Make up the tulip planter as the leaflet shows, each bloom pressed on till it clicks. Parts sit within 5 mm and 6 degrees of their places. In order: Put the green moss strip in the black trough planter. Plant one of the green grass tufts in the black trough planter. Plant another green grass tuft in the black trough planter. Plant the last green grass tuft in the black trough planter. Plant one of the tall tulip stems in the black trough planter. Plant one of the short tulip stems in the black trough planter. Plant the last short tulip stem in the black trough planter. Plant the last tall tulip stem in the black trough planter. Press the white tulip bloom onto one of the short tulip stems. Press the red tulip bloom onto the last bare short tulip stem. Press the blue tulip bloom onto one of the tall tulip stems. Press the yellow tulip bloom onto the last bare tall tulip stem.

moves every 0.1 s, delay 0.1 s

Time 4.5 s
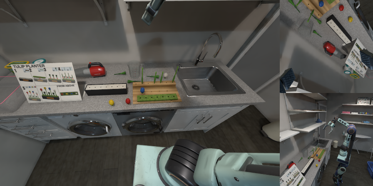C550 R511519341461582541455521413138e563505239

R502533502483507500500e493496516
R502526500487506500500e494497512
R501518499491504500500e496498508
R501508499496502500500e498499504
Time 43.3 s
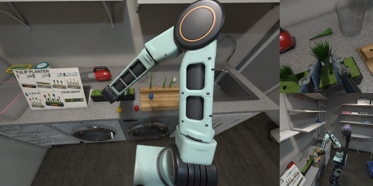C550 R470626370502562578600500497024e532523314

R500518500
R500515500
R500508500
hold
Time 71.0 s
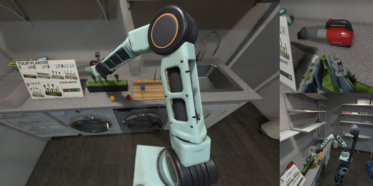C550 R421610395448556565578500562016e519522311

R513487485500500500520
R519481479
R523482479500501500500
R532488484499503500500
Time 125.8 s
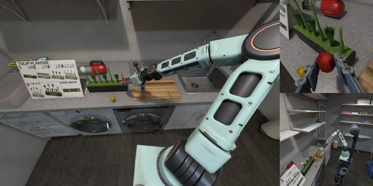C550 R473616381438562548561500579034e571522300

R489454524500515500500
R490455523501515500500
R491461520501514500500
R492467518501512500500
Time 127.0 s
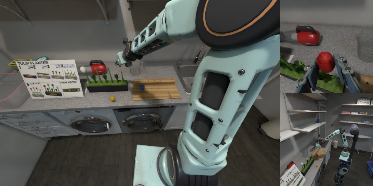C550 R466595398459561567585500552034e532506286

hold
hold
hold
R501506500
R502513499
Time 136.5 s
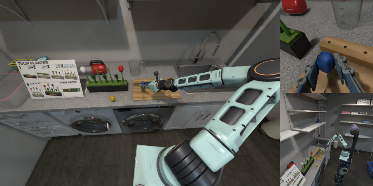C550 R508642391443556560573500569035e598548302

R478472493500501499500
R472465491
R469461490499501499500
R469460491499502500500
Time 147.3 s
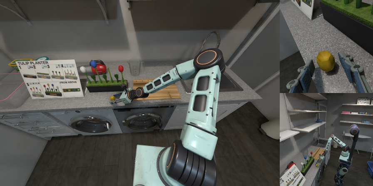C550 R448653363422556527533500594058e567556330

hold
R500500500
R500500500500500500469
hold
hold
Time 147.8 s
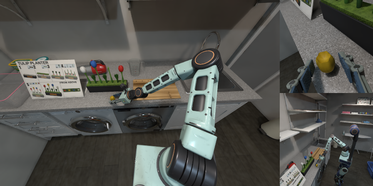C550 R448654363422556527533500594055e567556330

hold
hold
hold
R500498500
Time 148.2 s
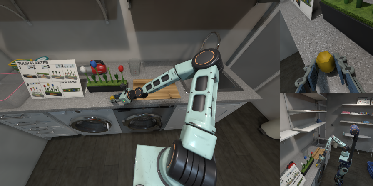C550 R448653363422556527533500594035e567556330

R500490500
R500482500
R500481500
R500483500
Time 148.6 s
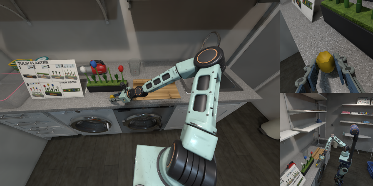C550 R448648363422556527533500594035e567551328

R500490500
hold
hold
hold
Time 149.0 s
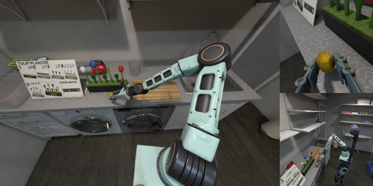C550 R448645363422556527533500594035e568549326

R499489504500503500500
R498477509500506500500
R497465514500509500500
R498456519500512500500
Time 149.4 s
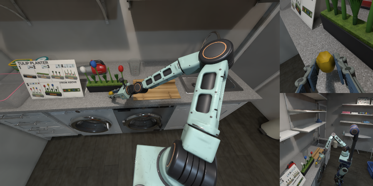C550 R447638366423556532538500592035e564540322

R498451520500513500500e474450467
R497451520501513500500
R497452521501513500500
R498452521500513500500
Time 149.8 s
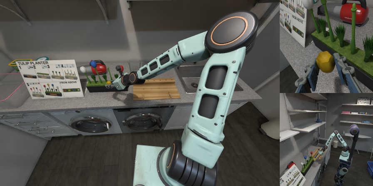C550 R446617375431556546555500583035e552520307

R498452521500513500500
R497454521501513500500
R496459520501511500500
R497465518500510500500
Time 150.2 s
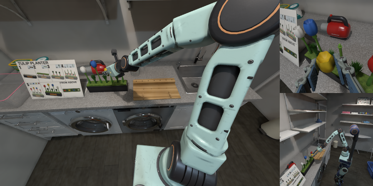C550 R445597384441556558570500571035e538508291

R498470516500509500500
R497473514501508500500
R498478512501506500500
R499480512501506500500
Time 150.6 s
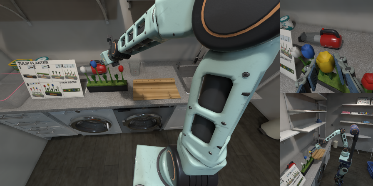C550 R444584390448556565578500562035e527505282

R499482513500506500500
R498485512500506499500
R499493511500505499500e479502492
R500507507501503500500e485503499
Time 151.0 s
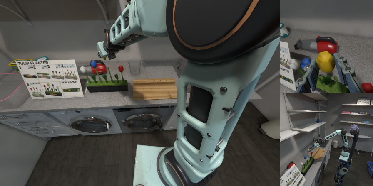C550 R443577395454556569583500556035e517505277

R500518504501502500500
R501521502
R501516501
R500509500
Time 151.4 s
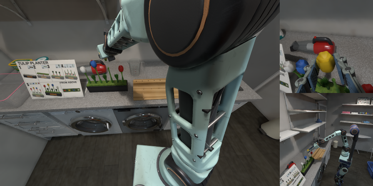C550 R443583397456556570584500554035e515506280

hold
hold
hold
R501506499
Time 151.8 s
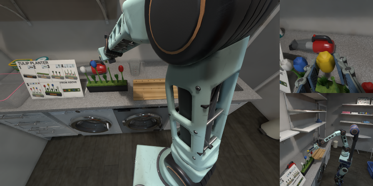C550 R443585397456556570584500554035e515506281

R502512497
R502515497
R502514498
R500512499
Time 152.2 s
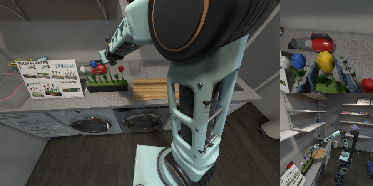C550 R444590396456556570585500553035e517507283

R499509500
R499507501
R498507502
R498507502
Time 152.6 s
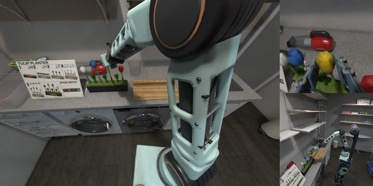C550 R444594396456556570585500553035e517508286

R498506502
R500506500
R501506499
R501506498
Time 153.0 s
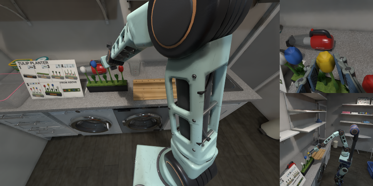C550 R443596397456556570585500553035e517509288

R501507499
R500508500
hold
hold
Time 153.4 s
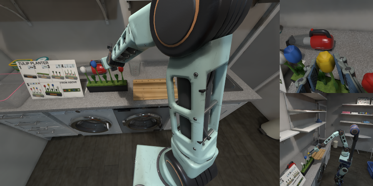C550 R443597397456555571585500553035e517509289

R500503499
R500498500
R500495500
R500491500
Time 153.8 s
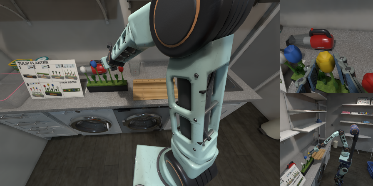C550 R443596396456556570584500554035e517508287

hold
hold
hold
hold
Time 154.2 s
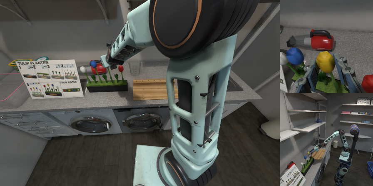C550 R443594396456556570584500554035e517508286

R501502500
R500505500
R500506500
R500505500
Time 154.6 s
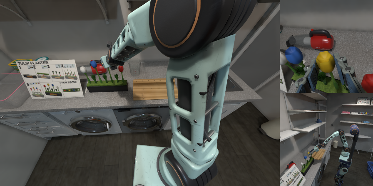C550 R443596396456556570585500553035e517508287

hold
R500501500500500500514
R500501500500500500504
hold
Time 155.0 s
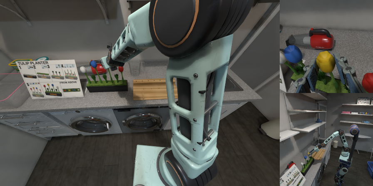C550 R443597396456556570585500553039e517509288

hold
R500500500500500500509
hold
hold
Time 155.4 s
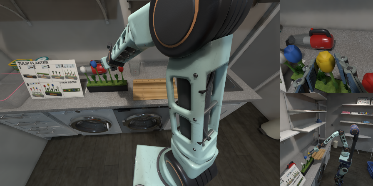C550 R443597396456556570585500553048e517509288

hold
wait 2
R505494492
R511487484
R515481478
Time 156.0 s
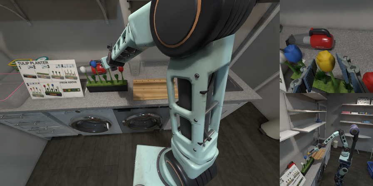C550 R445594393456556570585500553048e519507284

R515482477
R509489485
R503497495e507498497
Re507500504
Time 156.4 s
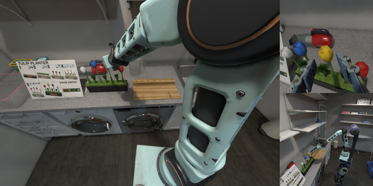C550 R449589386456556570584500554048e524503276

hold
Re506501504
hold
Re508501506
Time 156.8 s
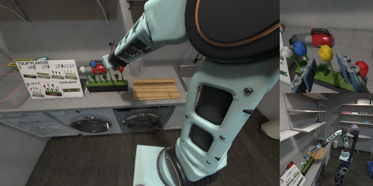C550 R450589386456556570585500553048e526504278

Re510501508
Re510501508
Re510502508
Re512503509
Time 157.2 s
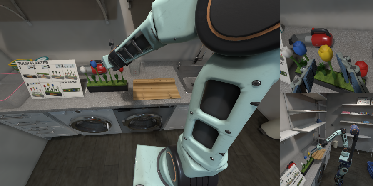C550 R450589386456556570585500553048e530504281

Re513503511
Re515504512
R499500500e517506514
Re519507517
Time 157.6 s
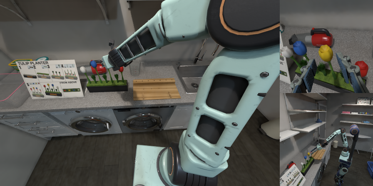C550 R450589386456556570585500553048e537506286

Re522509520
Re524513523
Re527517526
R503495495500500501522e524510513
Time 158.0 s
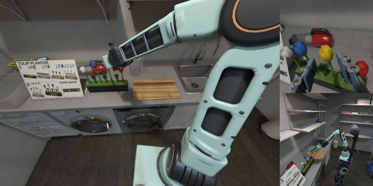C550 R449589386456556570585500553048e547511295

R511485483e516493481
R515481476e506483461
R512486480e501486465
R507493490
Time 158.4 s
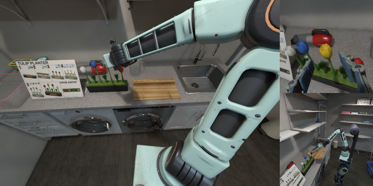C550 R454583379456555570585500553070e551507285

R503498496
hold
hold
hold
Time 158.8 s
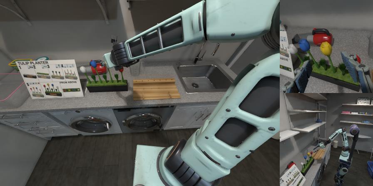C550 R455582377456556570585500553070e551506282

hold
hold
hold
hold
